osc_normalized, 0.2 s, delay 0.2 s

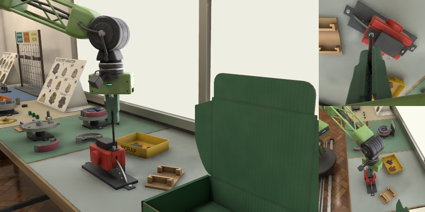R 1031 -85 157, 0 -2 -100, -100 -3 0, 4. Base. Camera 1286 -922 395, -15 97 -21, 99 15 -2

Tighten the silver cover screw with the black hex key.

[-0.005, -0.006, 0.000, 0.000, 0.001, 0.463, 1.00, 0.000, 0.000, 0.000]
